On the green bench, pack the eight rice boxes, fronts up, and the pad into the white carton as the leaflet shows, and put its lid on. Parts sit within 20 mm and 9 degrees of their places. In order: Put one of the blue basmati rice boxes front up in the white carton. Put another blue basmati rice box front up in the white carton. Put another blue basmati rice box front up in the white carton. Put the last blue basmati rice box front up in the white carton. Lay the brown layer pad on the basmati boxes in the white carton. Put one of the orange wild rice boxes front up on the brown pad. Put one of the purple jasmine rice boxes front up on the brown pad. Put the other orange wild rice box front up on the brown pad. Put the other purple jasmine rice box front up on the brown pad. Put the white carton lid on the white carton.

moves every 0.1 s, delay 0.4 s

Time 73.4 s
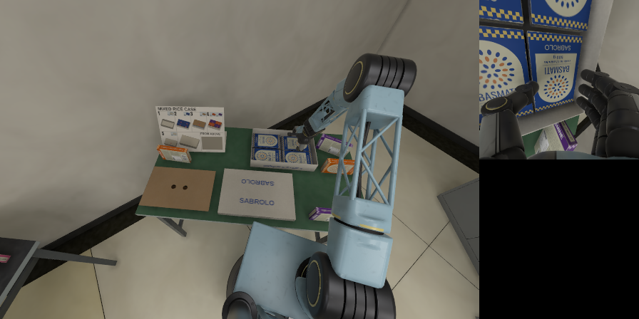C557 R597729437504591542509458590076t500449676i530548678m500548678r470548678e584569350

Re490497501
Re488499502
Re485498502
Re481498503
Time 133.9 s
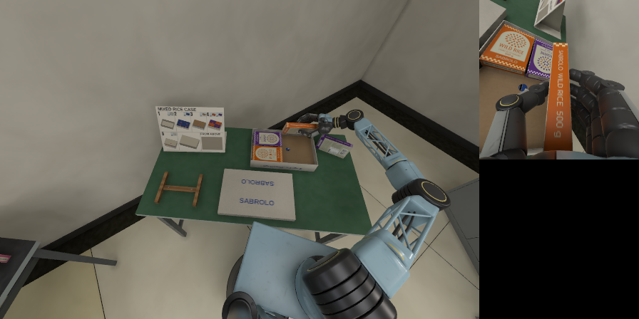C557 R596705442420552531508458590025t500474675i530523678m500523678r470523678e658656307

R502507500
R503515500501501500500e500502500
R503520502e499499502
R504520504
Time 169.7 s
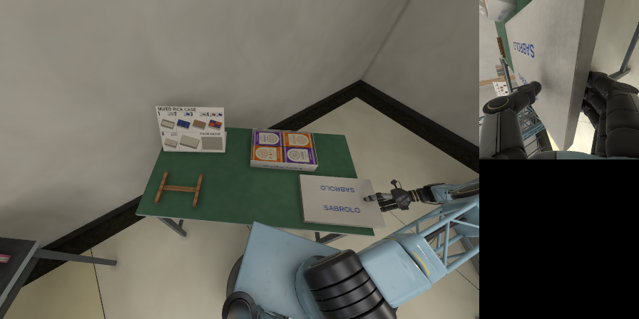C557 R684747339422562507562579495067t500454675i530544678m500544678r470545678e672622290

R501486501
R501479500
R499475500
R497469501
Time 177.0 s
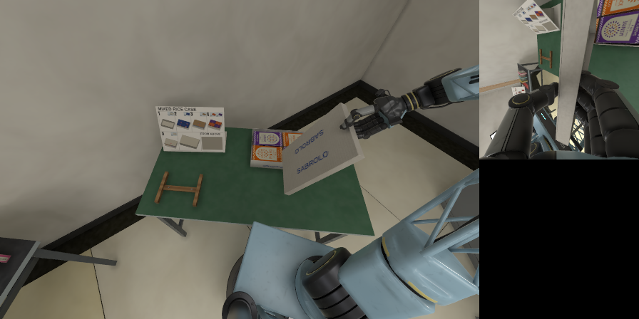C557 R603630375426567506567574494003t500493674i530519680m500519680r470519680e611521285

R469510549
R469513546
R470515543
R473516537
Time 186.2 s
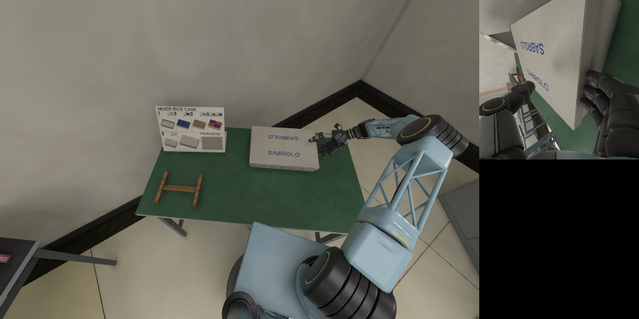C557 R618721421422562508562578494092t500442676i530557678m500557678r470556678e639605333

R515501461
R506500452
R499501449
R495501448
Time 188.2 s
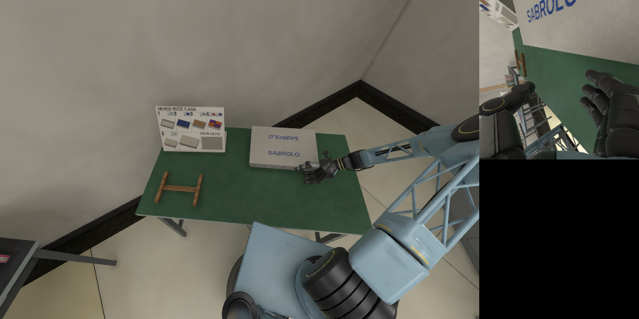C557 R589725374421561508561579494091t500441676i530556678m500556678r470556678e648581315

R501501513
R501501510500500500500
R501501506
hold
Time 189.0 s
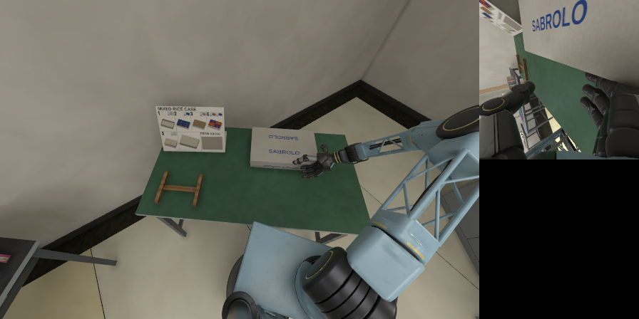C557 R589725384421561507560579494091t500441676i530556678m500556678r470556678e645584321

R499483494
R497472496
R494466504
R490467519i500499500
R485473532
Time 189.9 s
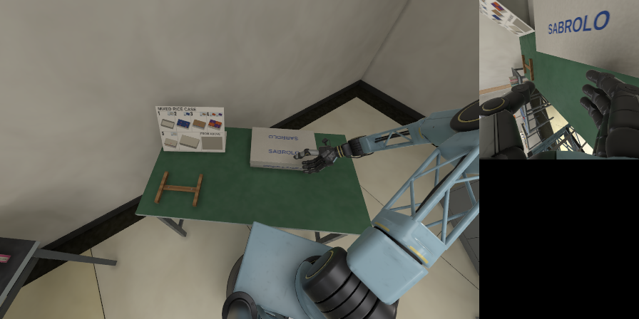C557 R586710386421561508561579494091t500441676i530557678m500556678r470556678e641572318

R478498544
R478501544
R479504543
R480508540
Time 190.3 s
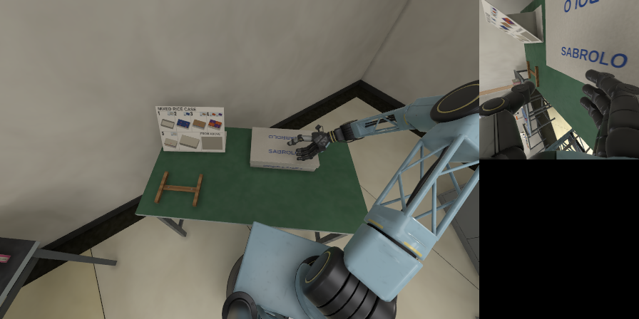C557 R578704404421561507561579494091t500441676i530557678m500556678r470556678e632573327

R486518529
R492526516
R497527506
R500523501
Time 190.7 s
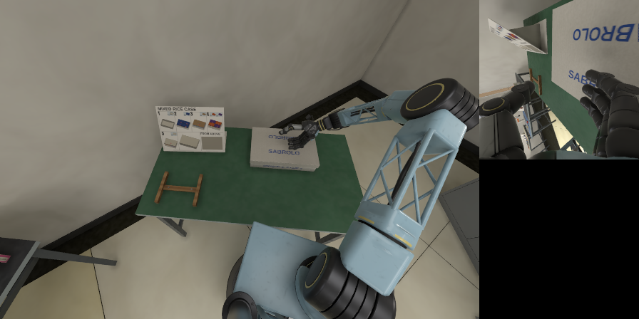C557 R570703420421561506560579494091t500441676i530557678m500556678r470556678e623580338

R500516499
R501510500
R501507500
R500506499
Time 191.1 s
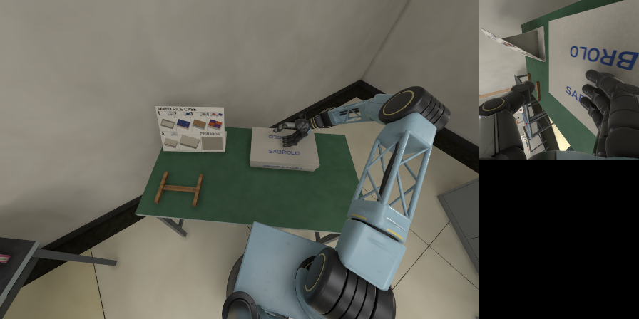C557 R564711431421561506560580494091t500441676i530557678m500556678r470556678e619590344

R500504499
Ri500502500m500502500
R499504500
Rr500503500
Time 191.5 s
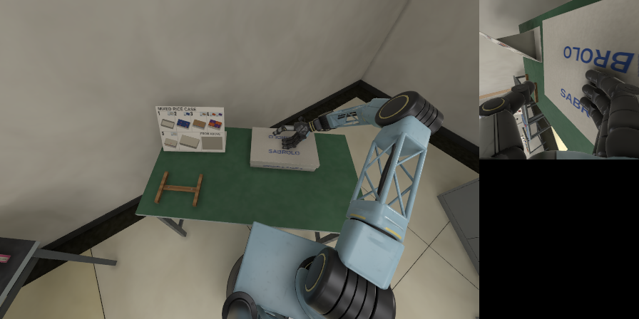C557 R565717431421561507560580494091t500441676i530556678m500556678r470556678e620594345

Ri500503500m500504499
Rm500504500
R500501499i500504501m500505500r500504501
R500492498
R501481497i500504500
R503467492i500501500m500501500r500501500
R504459487i500499499m500498500r500499499
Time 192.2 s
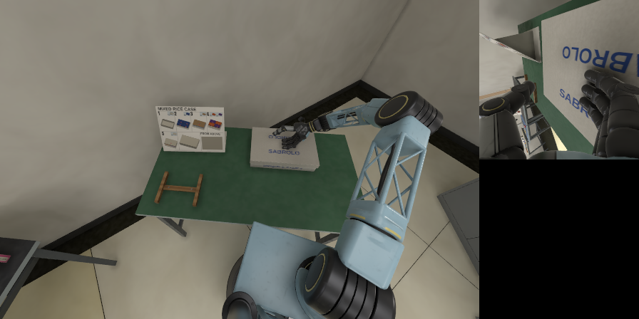C557 R565717431421561507561579494090t500441676i530555678m500555678r470555678e620594345

R506455481
R506455477i500498500e507457475
R508456474r500499500
R509459472
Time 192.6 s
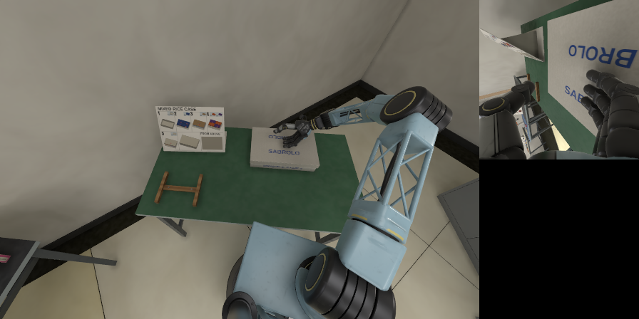C557 R565712430421561507561579494094t500441676i530558678m500559678r470558679e620587342

R508464473
R507470476
R507477481
R506483485
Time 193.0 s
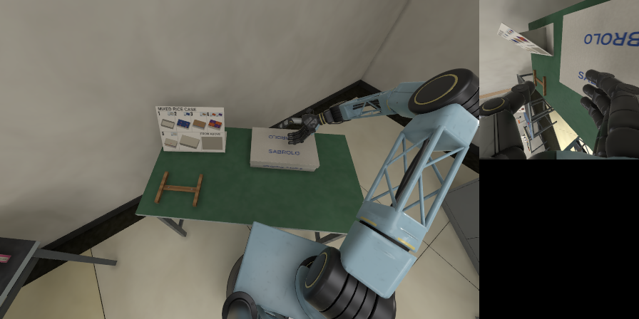C557 R568690420421561508561579494092t500442676i530557678m500557678r470557678e623569332

R502492491
hold
hold
R500501501
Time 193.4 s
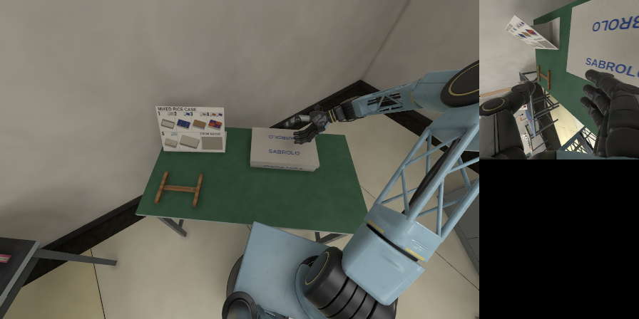C557 R571677410421561508561579494092t500442676i530556678m500557678r470556678e623555322

hold
hold
hold
hold
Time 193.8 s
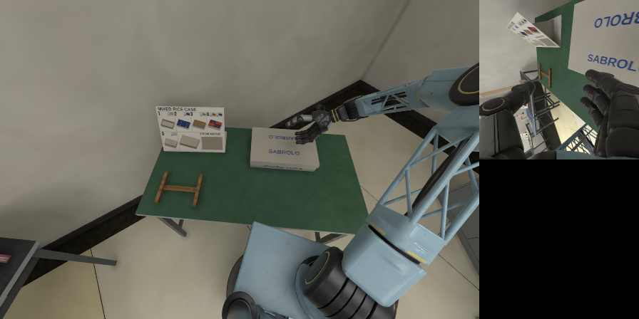C557 R571674408421561508561579494092t500442676i530556678m500557678r470556678e623553320

hold
hold
hold
hold
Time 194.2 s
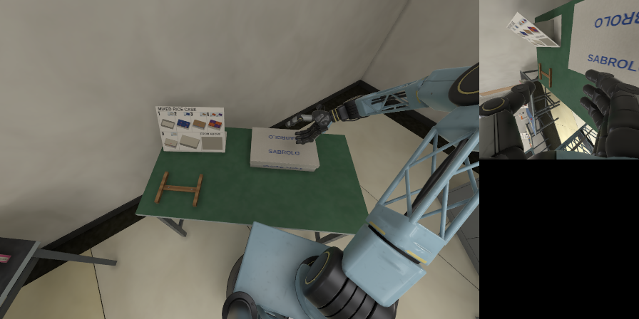C557 R571674408421561507560579494092t500442676i530556678m500557678r470556678e623553320

hold
hold
hold
hold
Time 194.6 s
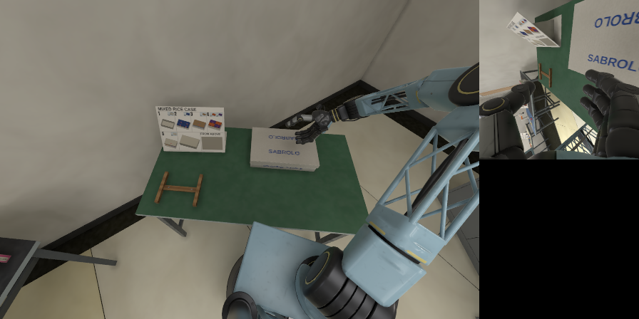C557 R571674408421561507560579494092t500442676i530556678m500557678r470556678e623553320

done
